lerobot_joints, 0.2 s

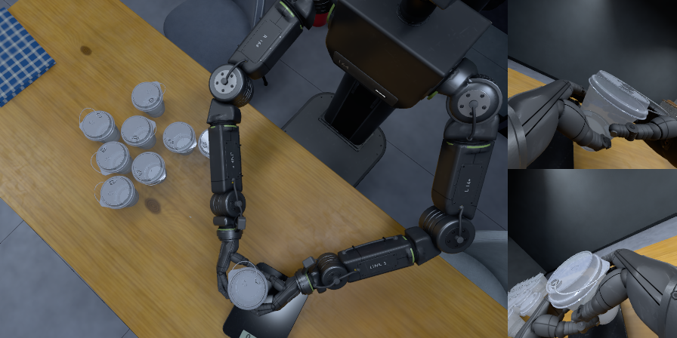R joints 69 9 -86 54 -61 1 -146, 689 121 162, 9 96 -26, 100 -9 0, 77, tips 12 -4 105, 17 86 105, 3 84 106, -11 82 103, -23 80 90. L joints 45 39 -56 80 -3 -7 133, 686 141 139, 45 -85 -29, -90 -42 -14, 64, tips 11 -2 105, 18 -80 105, 3 -77 105, -10 -75 102, -23 -76 91. Torso joints 664. Camera 618 93 1038, -17 -17 -97, -68 73 -1
{"right_j1.pos": 69.0, "right_j2.pos": 9.0, "right_j3.pos": -86.0, "right_j4.pos": 54.3, "right_j5.pos": -61.2, "right_j6.pos": 0.7, "right_j7.pos": -145.8, "right_grip.pos": 96, "right_thumb_x.pos": 11.7, "right_thumb_y.pos": -4.4, "right_thumb_z.pos": 104.5, "right_index_x.pos": 17.2, "right_index_y.pos": 86.2, "right_index_z.pos": 105.2, "right_middle_x.pos": 3.1, "right_middle_y.pos": 84.2, "right_middle_z.pos": 105.9, "right_ring_x.pos": -10.9, "right_ring_y.pos": 81.5, "right_ring_z.pos": 102.6, "right_little_x.pos": -23.1, "right_little_y.pos": 80.5, "right_little_z.pos": 89.5, "left_j1.pos": 44.6, "left_j2.pos": 39.0, "left_j3.pos": -56.0, "left_j4.pos": 80.0, "left_j5.pos": -2.8, "left_j6.pos": -7.5, "left_j7.pos": 133.1, "left_grip.pos": 80, "left_thumb_x.pos": 11.4, "left_thumb_y.pos": -1.6, "left_thumb_z.pos": 104.7, "left_index_x.pos": 18.1, "left_index_y.pos": -79.9, "left_index_z.pos": 105.5, "left_middle_x.pos": 3.4, "left_middle_y.pos": -77.4, "left_middle_z.pos": 105.3, "left_ring_x.pos": -10.5, "left_ring_y.pos": -74.5, "left_ring_z.pos": 102.2, "left_little_x.pos": -22.9, "left_little_y.pos": -76.2, "left_little_z.pos": 91.3, "t1.pos": 663.9}

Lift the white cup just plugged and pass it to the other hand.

{"right_j1.pos": 69.1, "right_j2.pos": 11.8, "right_j3.pos": -86.5, "right_j4.pos": 57.2, "right_j5.pos": -61.0, "right_j6.pos": 0.5, "right_j7.pos": -145.4, "right_grip.pos": 100, "right_thumb_x.pos": 12.7, "right_thumb_y.pos": -10.4, "right_thumb_z.pos": 103.5, "right_index_x.pos": 17.2, "right_index_y.pos": 90.2, "right_index_z.pos": 104.2, "right_middle_x.pos": 3.1, "right_middle_y.pos": 88.2, "right_middle_z.pos": 105.9, "right_ring_x.pos": -10.9, "right_ring_y.pos": 89.5, "right_ring_z.pos": 102.6, "right_little_x.pos": -23.1, "right_little_y.pos": 87.4, "right_little_z.pos": 86.5, "left_j1.pos": 44.6, "left_j2.pos": 39.0, "left_j3.pos": -56.1, "left_j4.pos": 80.0, "left_j5.pos": -2.8, "left_j6.pos": -7.5, "left_j7.pos": 133.1, "left_grip.pos": 61, "left_thumb_x.pos": 14.5, "left_thumb_y.pos": -13.6, "left_thumb_z.pos": 105.7, "left_index_x.pos": 17.8, "left_index_y.pos": -71.7, "left_index_z.pos": 106.3, "left_middle_x.pos": 3.4, "left_middle_y.pos": -77.0, "left_middle_z.pos": 105.3, "left_ring_x.pos": -10.5, "left_ring_y.pos": -74.3, "left_ring_z.pos": 102.2, "left_little_x.pos": -22.7, "left_little_y.pos": -76.1, "left_little_z.pos": 91.6, "t1.pos": 664.0}
